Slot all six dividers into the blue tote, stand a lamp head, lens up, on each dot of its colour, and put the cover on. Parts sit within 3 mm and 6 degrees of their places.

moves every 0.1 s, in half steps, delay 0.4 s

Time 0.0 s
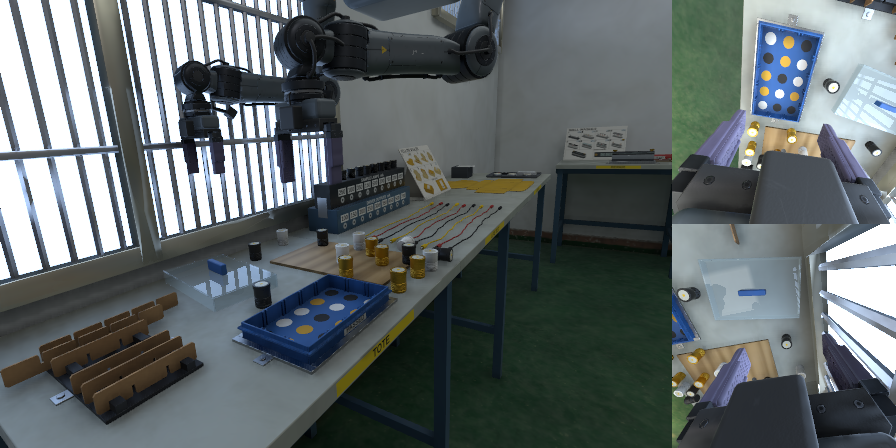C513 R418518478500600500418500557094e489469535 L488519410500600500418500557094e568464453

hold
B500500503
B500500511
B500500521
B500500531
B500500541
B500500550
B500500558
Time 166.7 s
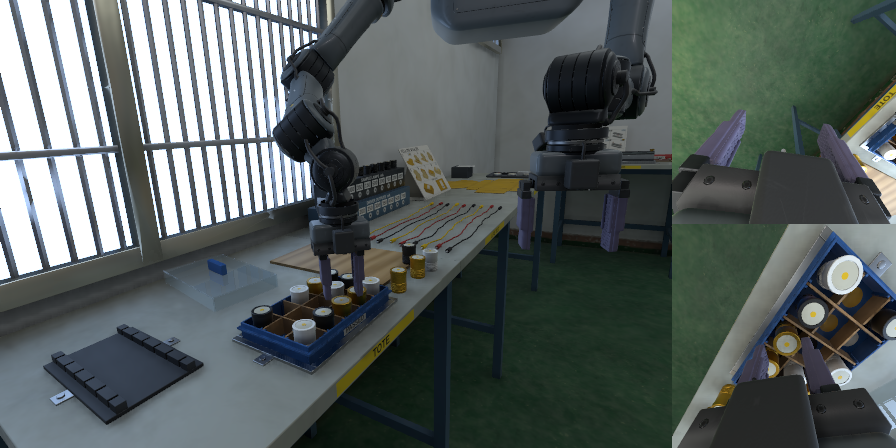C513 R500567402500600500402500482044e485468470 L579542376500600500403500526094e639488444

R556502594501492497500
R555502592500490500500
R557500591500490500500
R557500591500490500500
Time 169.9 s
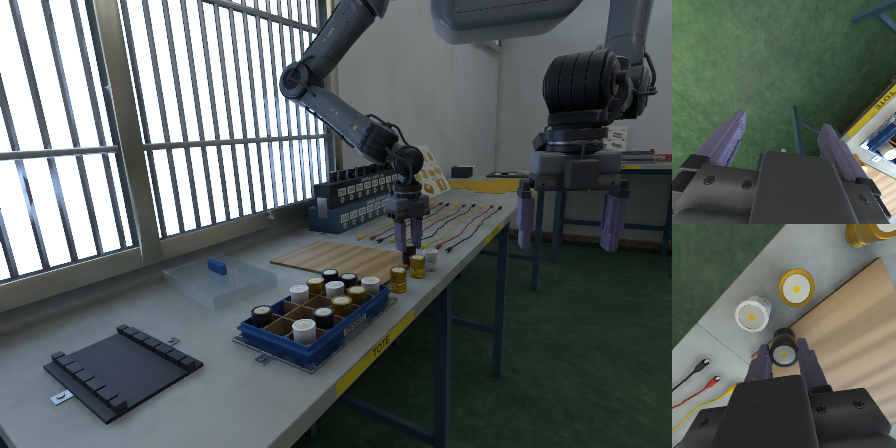C513 R541571472501600500409501458034e478466510 L579543376500600500403500526094e639488444

R461448453501474502500
R445480434501462502500
R437498424500456500500
R437502424500456500500
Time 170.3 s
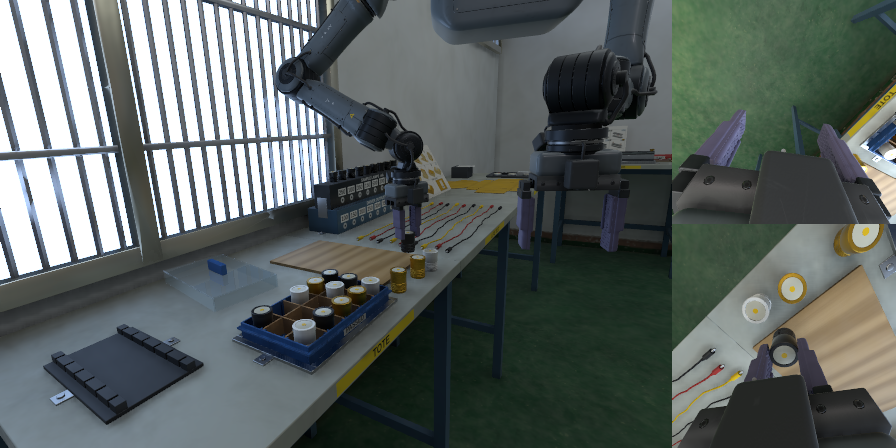C513 R539561470501600500411501454034e476463511 L579543376500600500403500526094e639488444

R438502424500456500500e487488453
R438502424500456500500
R437502424500456500500
R437502426498456501500
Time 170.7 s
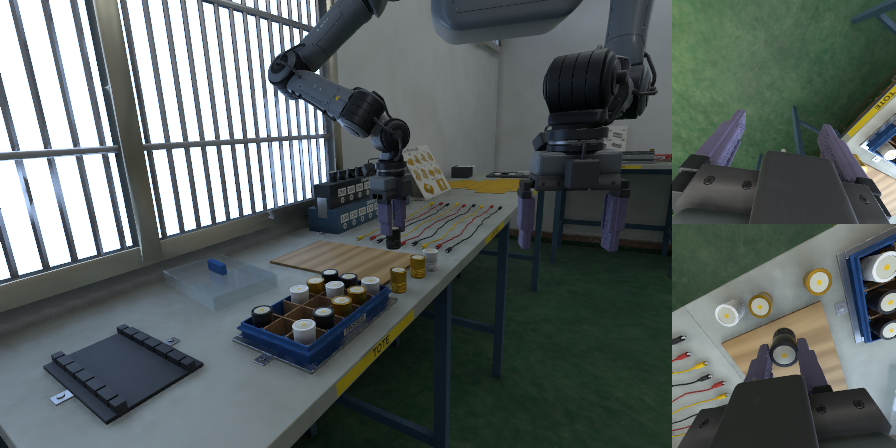C513 R527557456501600500428500431034e473461503 L579543376500600500403500526094e639488444

R439502426498456501500
R439502426500456500500
R438502424501456502500
R437502426499458503500
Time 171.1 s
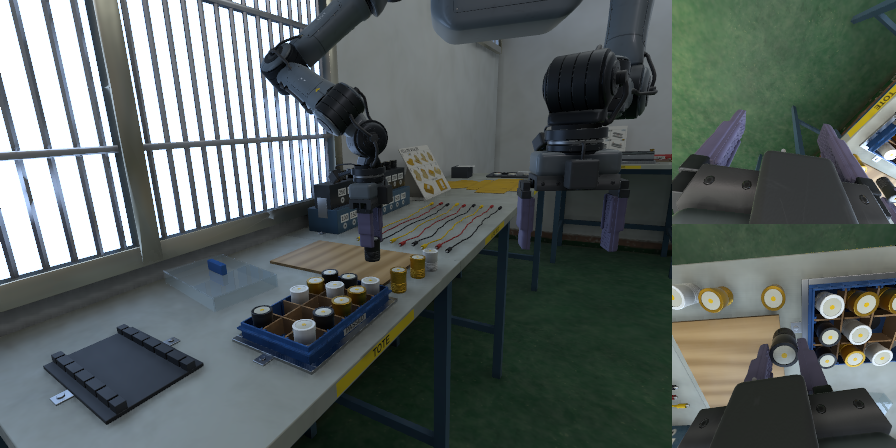C513 R514557439501600501456501410034e471458494 L579543376500600500403500526094e639488444

R440502427498458501500
R444500432500460500500
R456500447500468500500
R473500466498480501500
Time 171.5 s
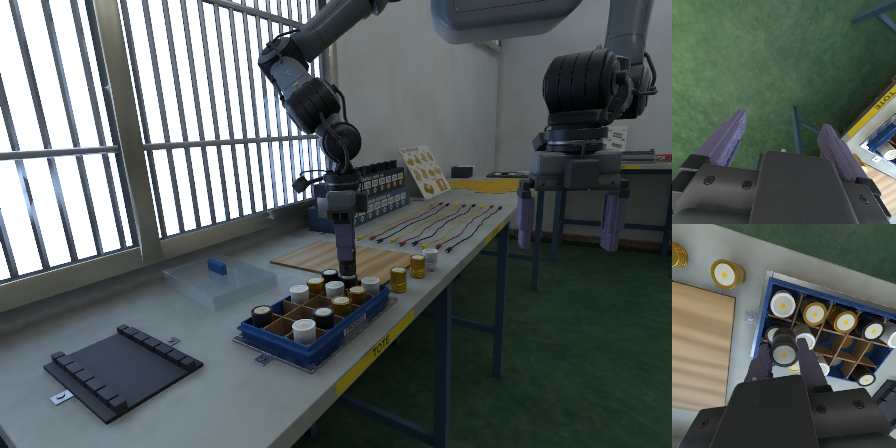C513 R500558421500600501488501401034e471457483 L579543376500600500403500526094e639488444

R486500486498490501500
hold
hold
hold
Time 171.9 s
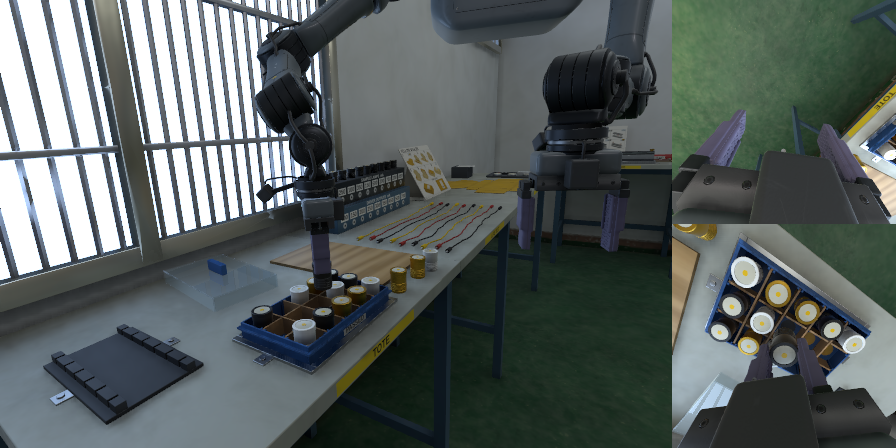C513 R489558408500600501515500401034e473456473 L579542376500600500403500526094e639488444

hold
R502514499
R501528497
R502544499
R498554501
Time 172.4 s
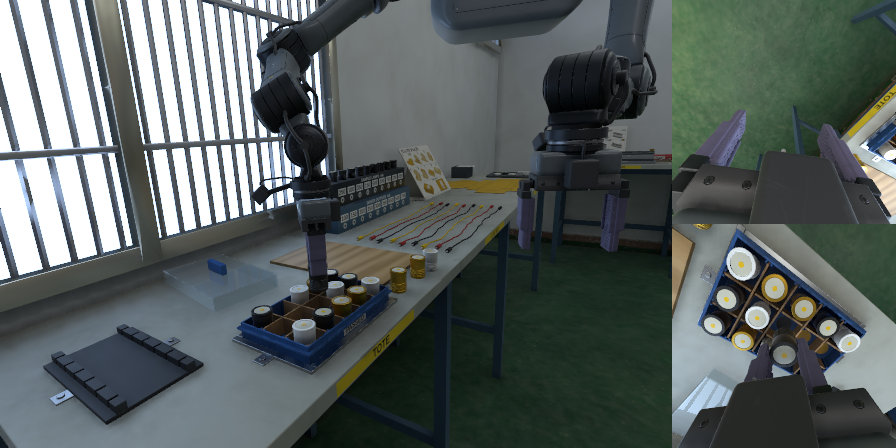C513 R488558407500600500518500402034e473456472 L579543376500600500403500526094e639488444

R500548500
R500534500500500500510
R498520501
R500512500
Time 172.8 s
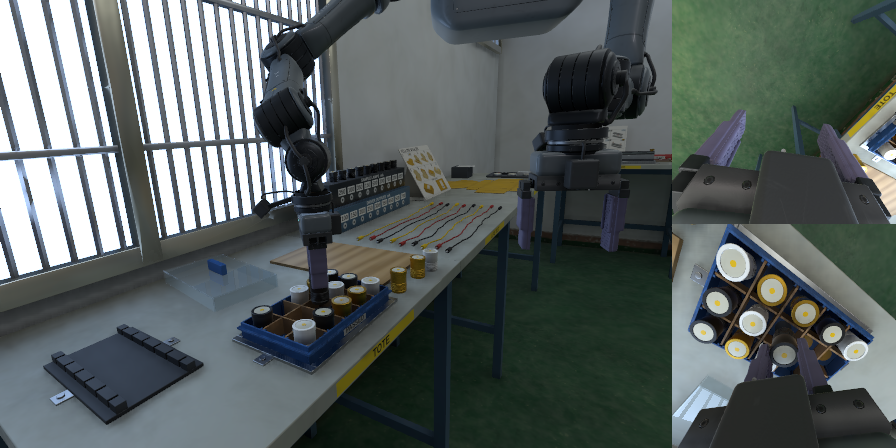C513 R488565407500600500517500402034e476458470 L579543376500600500403500526094e639488444

hold
hold
hold
hold
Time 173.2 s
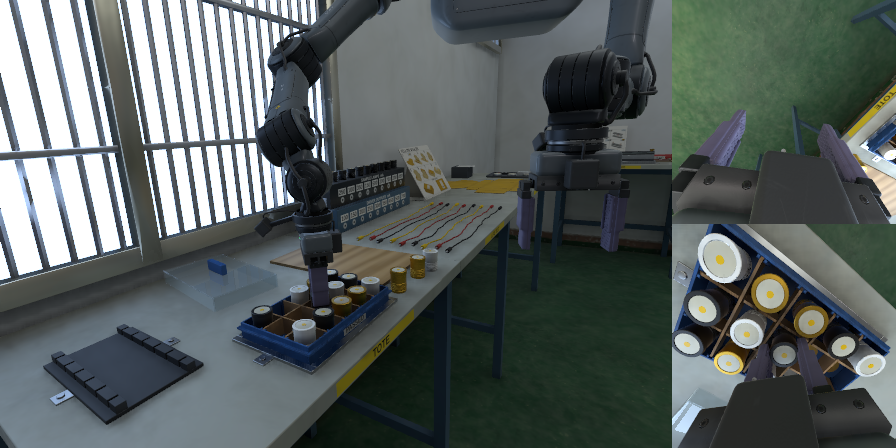C513 R488572407500600500517500402038e479461468 L579543376500600500403500526094e639488444

hold
R500488500
R503474503500500500510
R519462514
R542462528
R561476542
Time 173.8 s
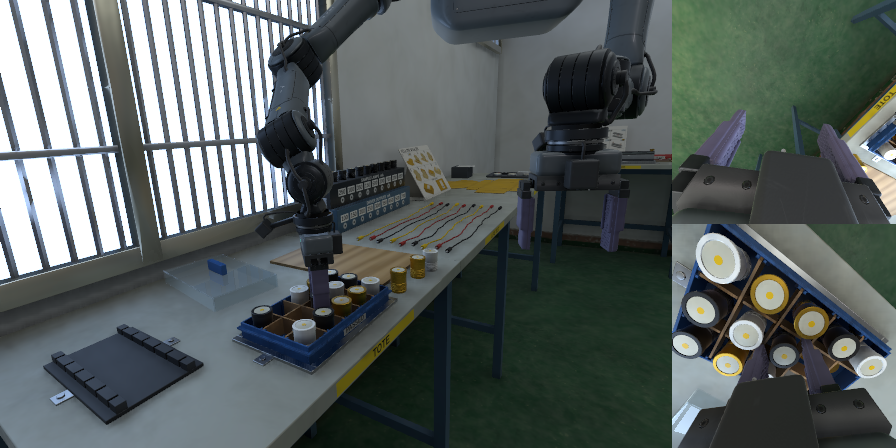C513 R488573407500600500517500402044e480461468 L579543376500600500403500526094e639488444

R573494552
R579500554
R580500553
R578500552
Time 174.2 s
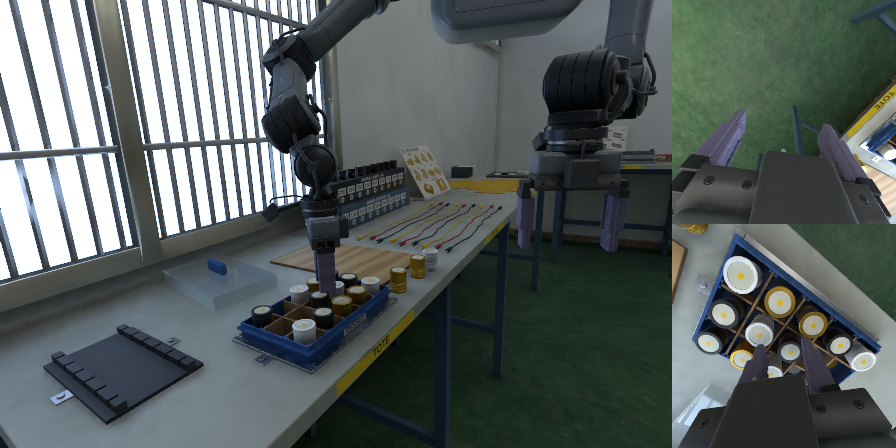C513 R493565410500600500517500402045e476459472 L579543376500600500403500526094e639488444

R578502552
R575502551
R569500547
R550500533e508510503
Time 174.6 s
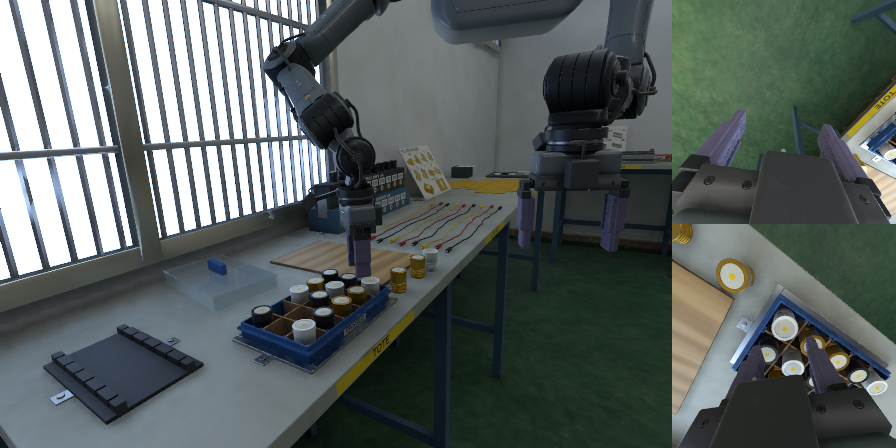C513 R509564422500600500517500402054e475461480 L579543376500600500403500526094e639488444

R531500522
R512500508
hold
R500500500
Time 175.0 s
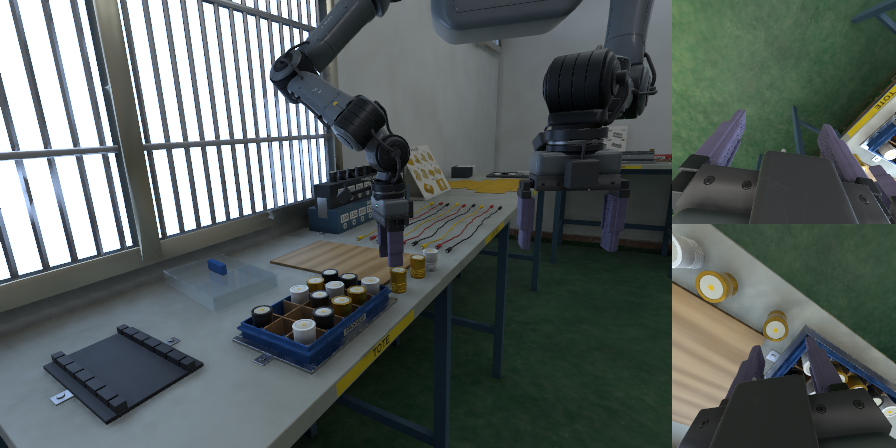C513 R526564433500600500517500402054e478465484 L579543376500600500403500526094e639488444

hold
hold
R497510497
R493522494
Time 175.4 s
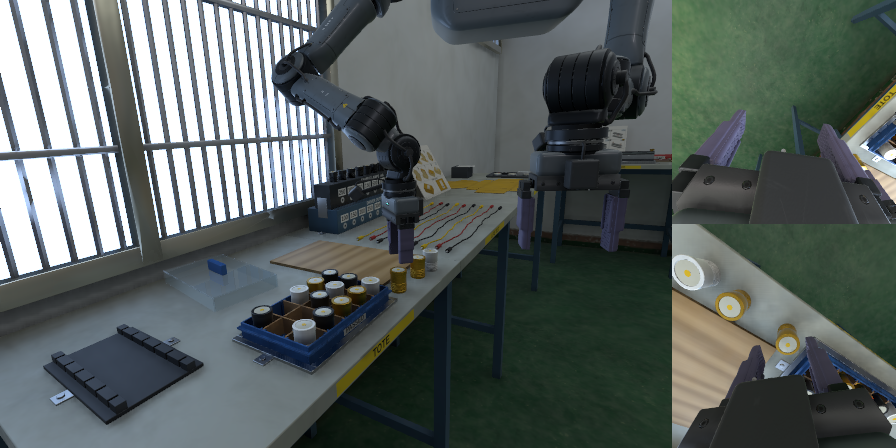C513 R530564437500600500517500402054e478466484 L579543376500600500403500526094e639488444

R493534494
R494540496500500500460
R497532497500500500460
R497518499498500501460
hold
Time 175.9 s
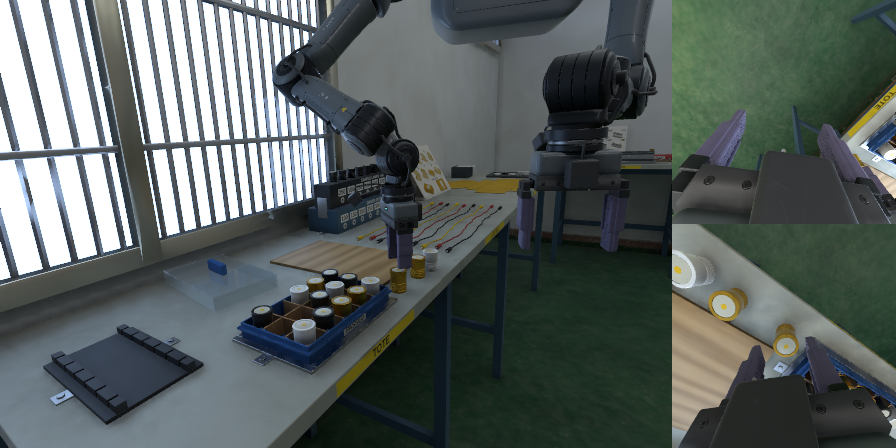C513 R529568436500600500517500402054e479466484 L579543376500600500403500526094e639488444

hold
R500500500500500500461
hold
hold
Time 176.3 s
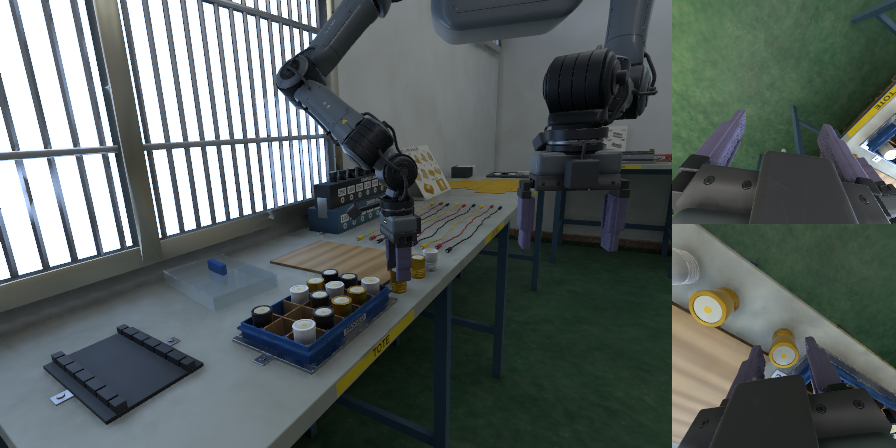C513 R528574435500600500517500402046e481468483 L579543376500600500403500526094e639488444

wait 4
R500484500
R500464500
R497438497
R488422492
R462438470
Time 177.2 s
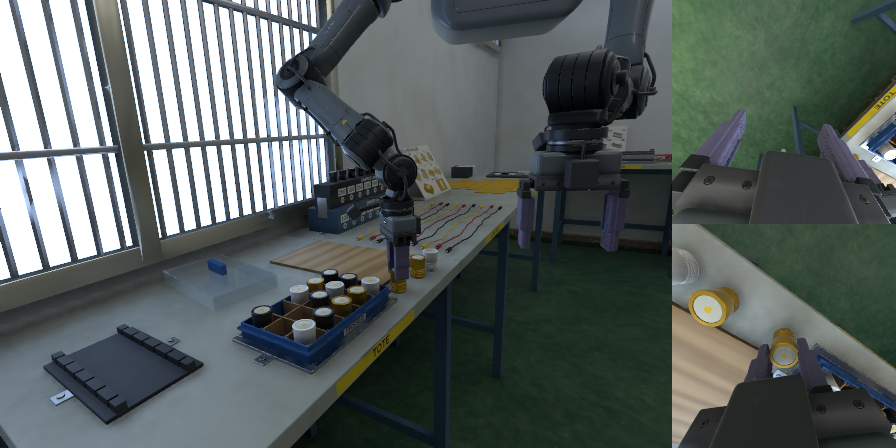C513 R528574435500600500517500402034e480468483 L579543376500600500403500526094e639488444

R436466449
R423486439
R420498438
R420504436
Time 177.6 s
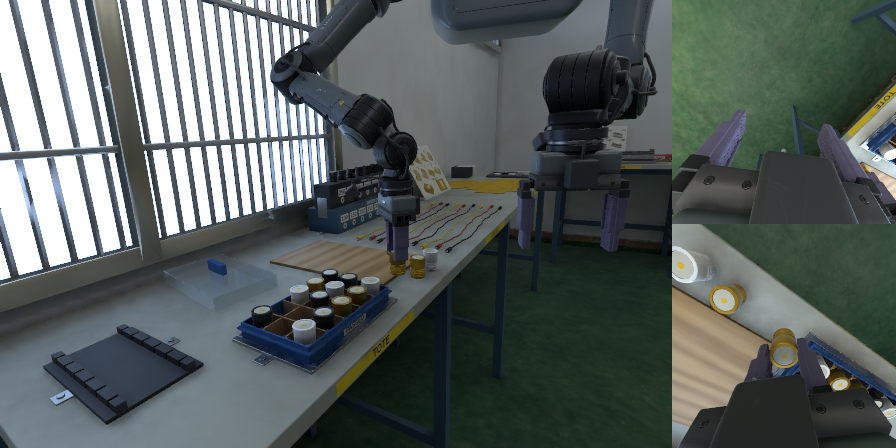C513 R527561434500600499517499402034e477464484 L579543376500600500403500526094e639488444

R420504436
R420502436
R420502436
R422502437
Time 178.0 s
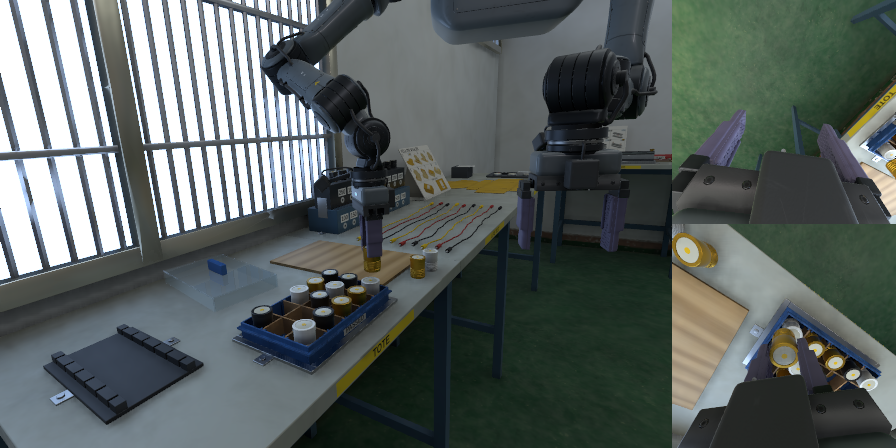C513 R512557422500600500517500402034e474460479 L579543376500600500403500526094e639488444

R427502443
R446502457
R466502475
R485502489
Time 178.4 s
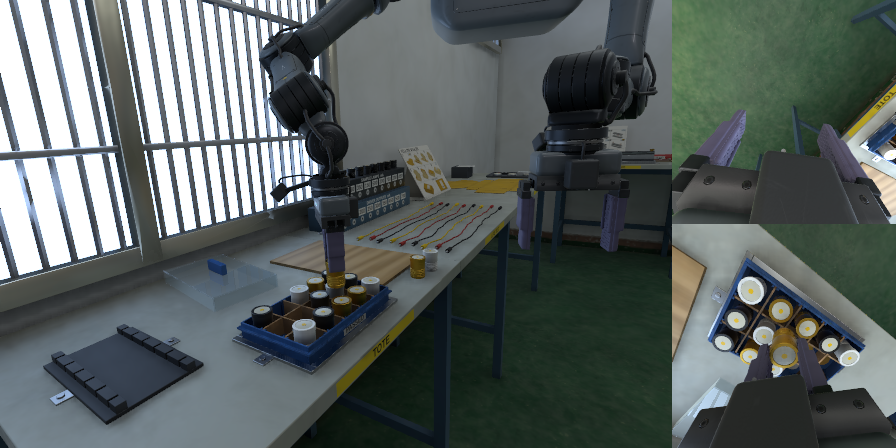C513 R494558407500600500517500402034e474457471 L579543376500600500403500526094e639488444

hold
R500500500
hold
R500502500
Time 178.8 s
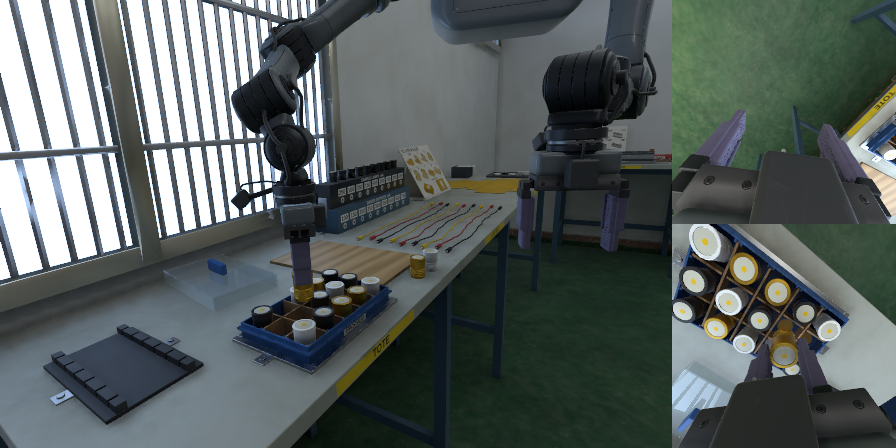C513 R482558397500600500517500402034e477456463 L579543376500600500403500526094e639488444

R500512500
R503526501
R503544501
R500554500
R500546500
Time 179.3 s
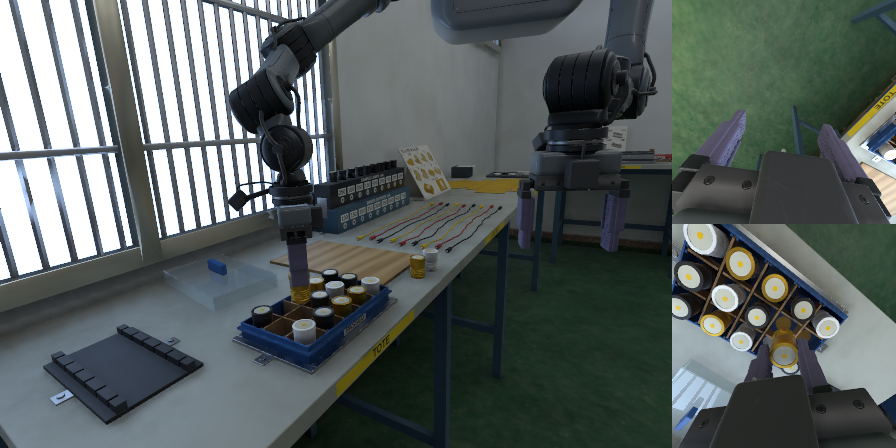C513 R481558397500600500517500402034e477456463 L579543376500600500403500526094e639488444

R500532500500502500510
R498520501
R499512498
hold
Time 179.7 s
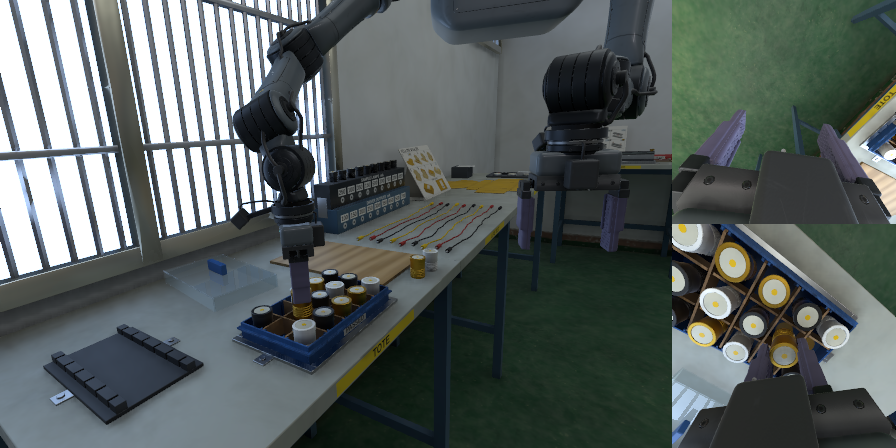C513 R481567397500600500517500402034e481459460 L579543376500600500403500526094e639488444

R500500500
hold
hold
hold
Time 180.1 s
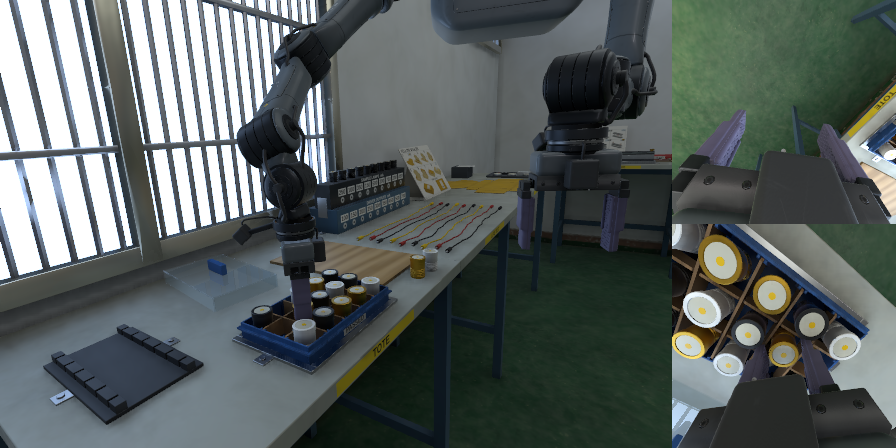C513 R481573397500600500517500401044e485461458 L579543376500600500403500526094e639488444

hold
R500484500
R506466504500500500510
R525460524
R552466548
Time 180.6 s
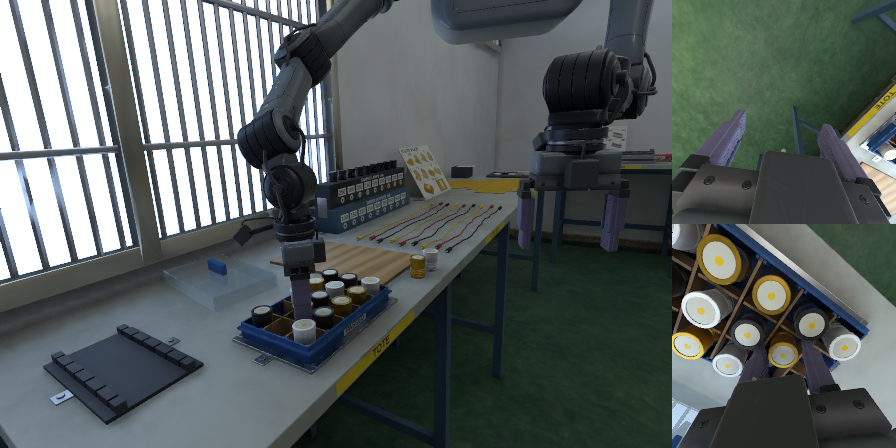C513 R481573397500600500517500401044e485461458 L579543376500600500403500526094e639488444

R570482566
R579496571
R582500572
R582500572
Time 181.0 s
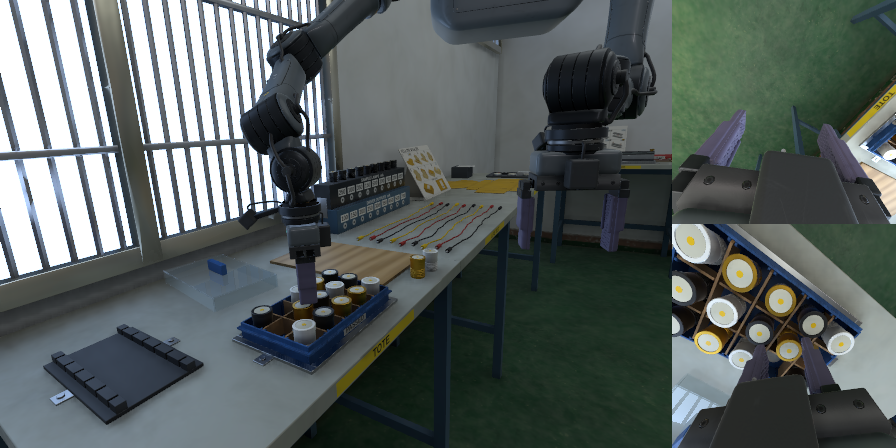C513 R485566401500600500516500401045e480459463 L579542376500600500403500526094e639488444

R579502571
R580502573
R580500573e502508527
R580500573
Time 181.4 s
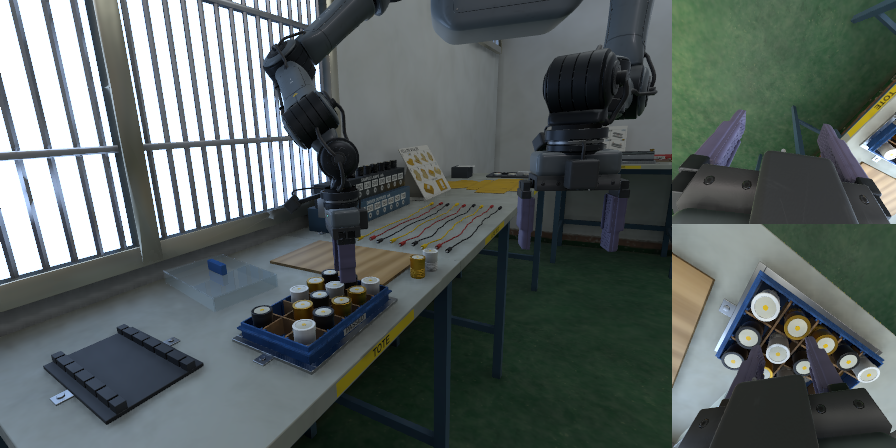C513 R502564417500600500517500401054e475461476 L579543376500600500403500526094e639488444

R581500571
R582502572
R579502571
R572500565
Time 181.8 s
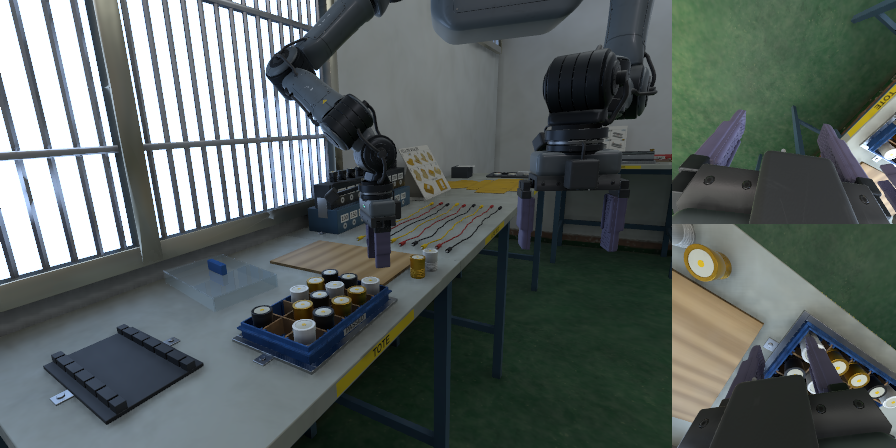C513 R520564433500600500517500401054e475462484 L579543376500600500403500526094e639488444

R555500549
R534500531
R515500515
hold
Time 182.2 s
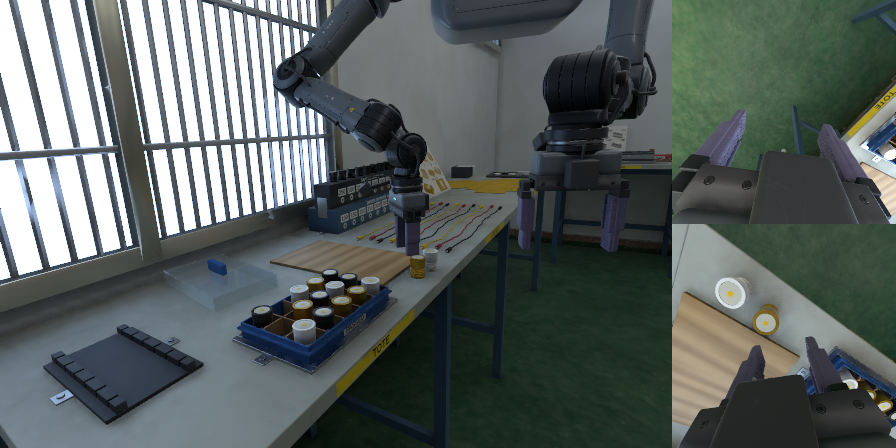C513 R537564450500600500517500401054e478467490 L579543376500600500403500526094e639488444

hold
hold
R496510495
R494522492500498500500
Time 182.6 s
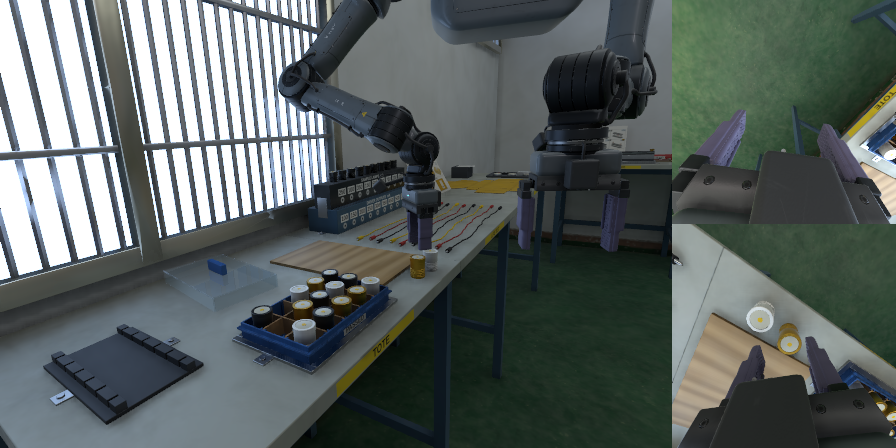C513 R544564456500600500517500401054e480469493 L579543376500600500403500526094e639488444

R494534490
R494542492500500500460
R496532495500500500460
R499516498500500500460
R498506501500500500460
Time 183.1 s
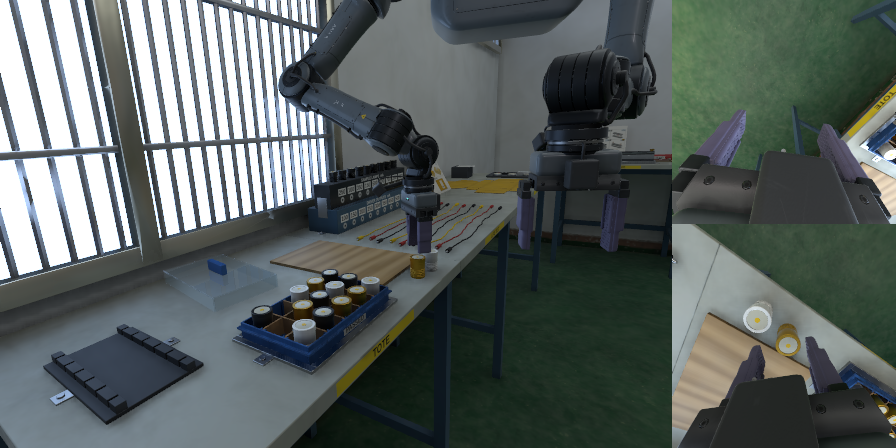C513 R543567455500600500517500401054e481469493 L579543376500600500403500526094e639488444

R500502500500500500464
hold
hold
hold
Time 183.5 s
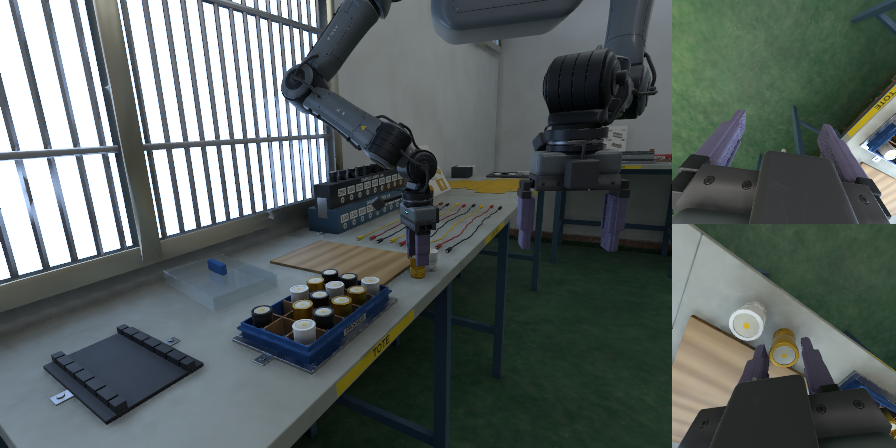C513 R542573453500600500517500402036e482471492 L579543376500600500403500526094e639488444

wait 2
R500486500
R498466501
R495438498
R490422491
R467438468
R442464444
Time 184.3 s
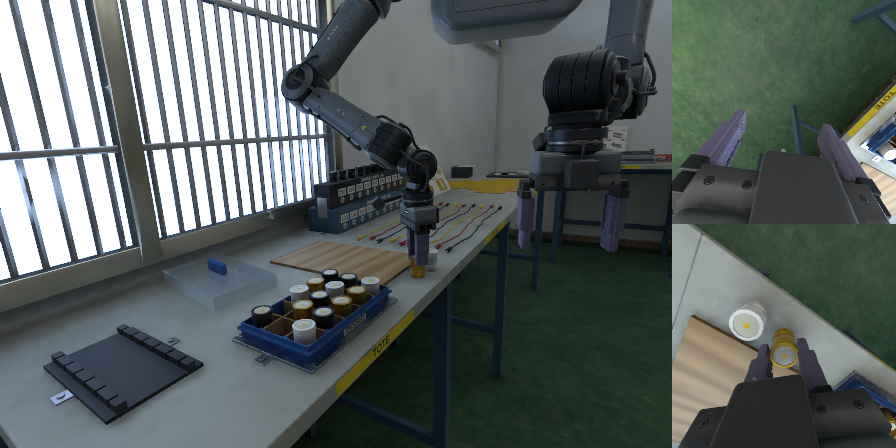C513 R543572453500600500517500402034e482471492 L579543376500600500403500526094e639488444

R429484432
R424498430
R425502429
R427502428
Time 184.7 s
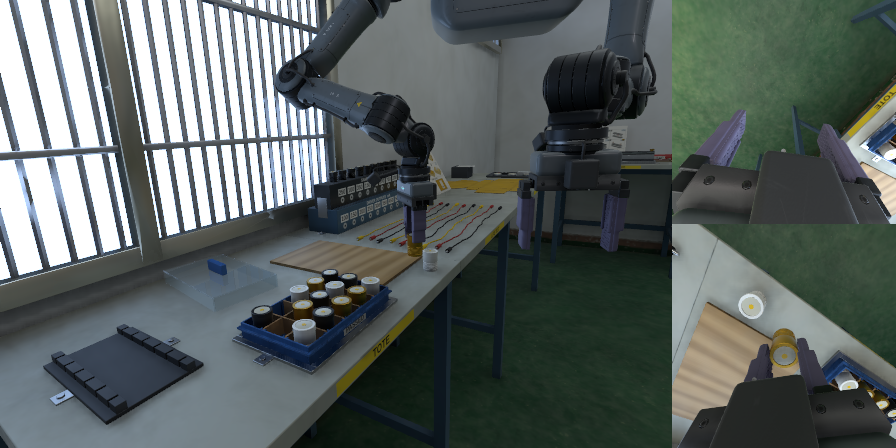C513 R539558450500600500517500402034e478467491 L579543376500600500403500526094e639488444

R425502429
R425502429
R425500429
R425500429
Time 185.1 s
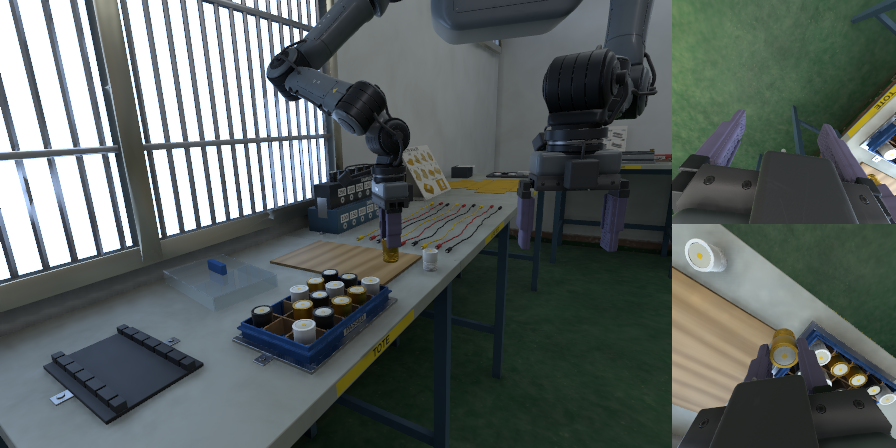C513 R523557435500600500517500401034e475462486 L579543376500600500403500526094e639488444

R425502429
R425502429
R425500429
R426500431
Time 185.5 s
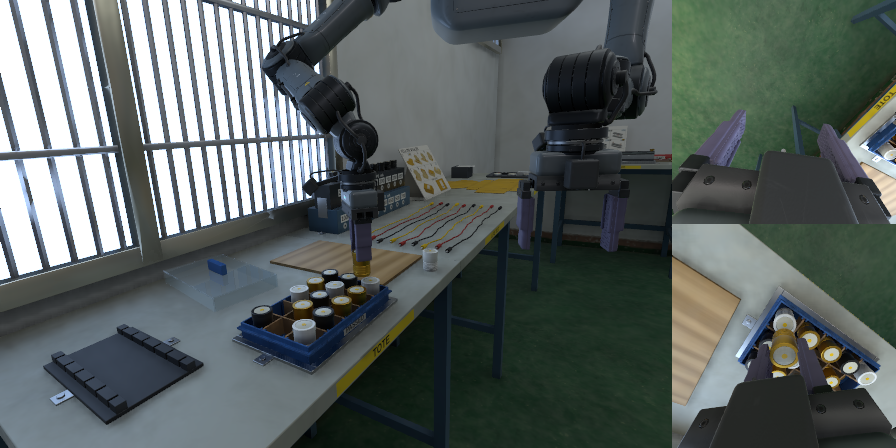C513 R507557419500600501517500401034e474460479 L579543376500600500403500526094e639488444

R429502432
R433502437
R450502451
R466500471
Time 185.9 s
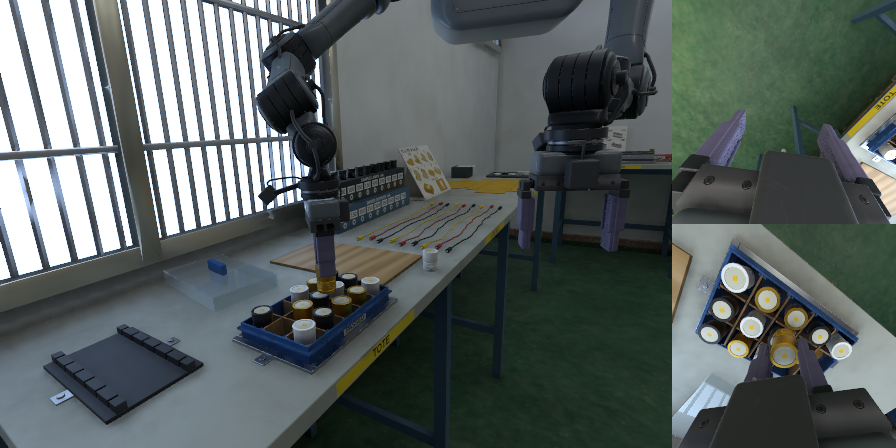C513 R490558402501600501517500401034e476458468 L579543376500600500403500526094e639488444

R484500487
hold
hold
hold
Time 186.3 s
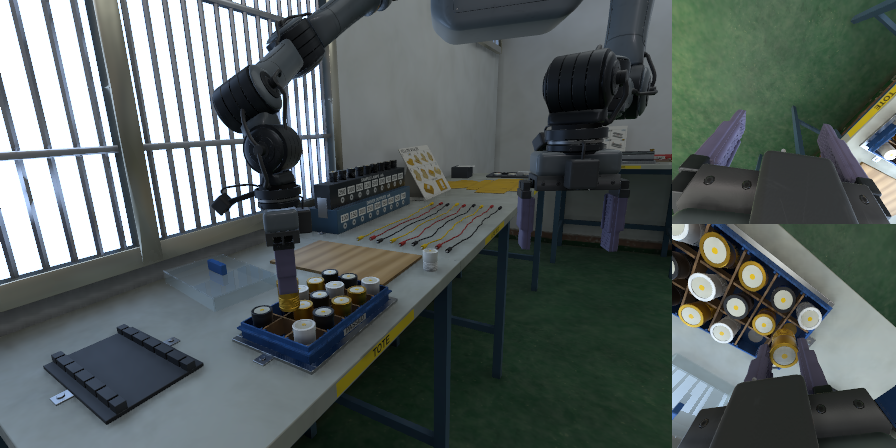C513 R476558389501600500517500402034e483455454 L579543376500600500403500526094e639488444

R498514501
R500528500
R503544501
R502554499
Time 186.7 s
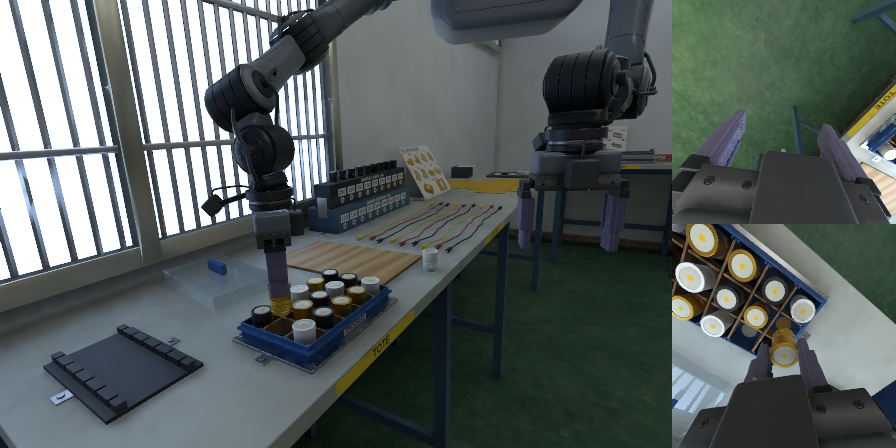C513 R474558387500600500517500401034e484454451 L579543376500600500403500526094e639488444

R500548500
R499532498498500501510
R497520499
R498512501
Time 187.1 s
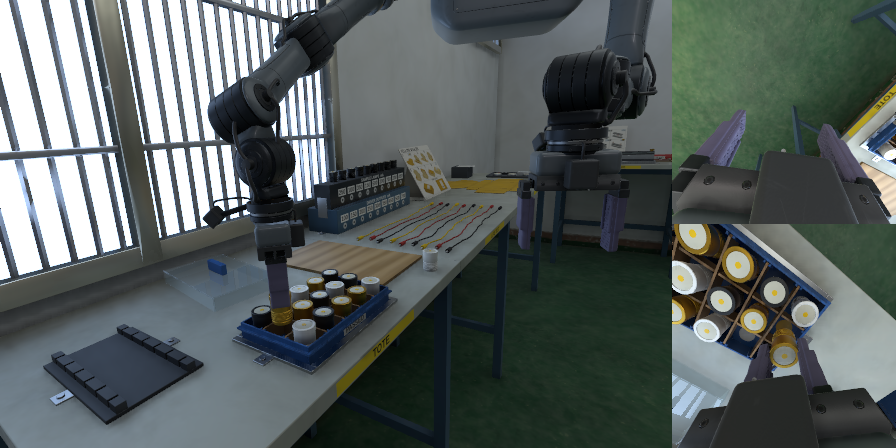C513 R474564387500600500517500401034e488456448 L579543376500600500403500526094e639488444

R502506499
hold
hold
hold
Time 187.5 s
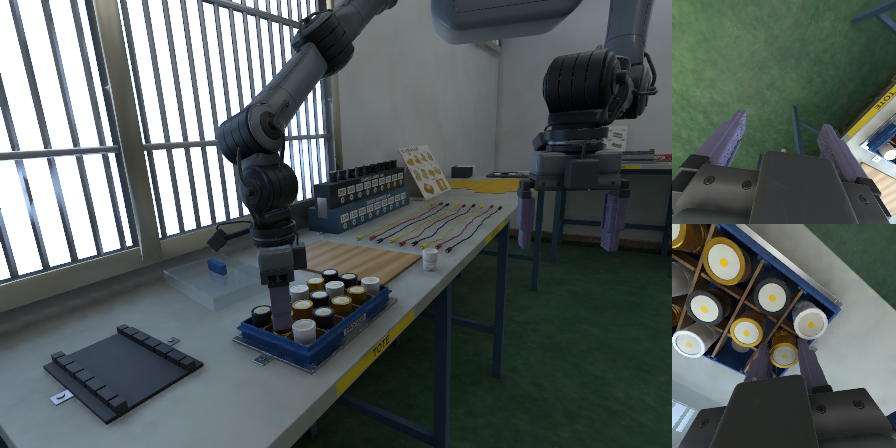C513 R474572387500600500517500401034e497458442 L579543376500600500403500526094e639488444

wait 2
R500484500
R503468503502500499510
R515466520
R533474532500500500500
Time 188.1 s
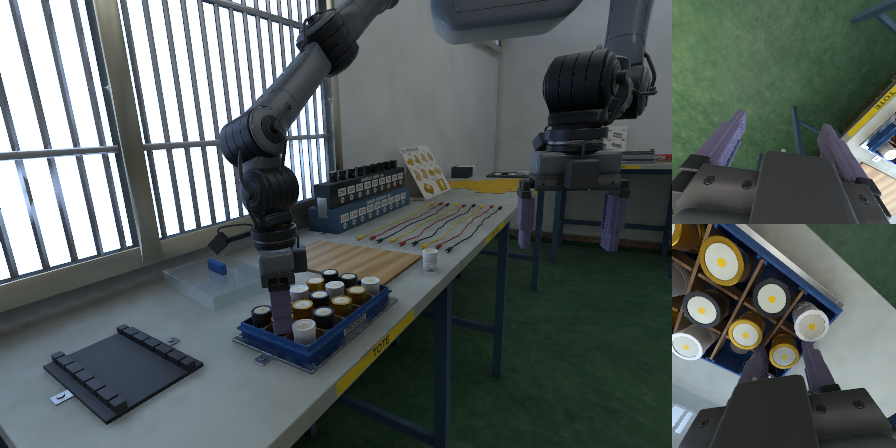C513 R474573387500600500517500401044e498458441 L579543376500600500403500526094e639488444

R543480543e448500567
R559486554
R573494567
R581500575
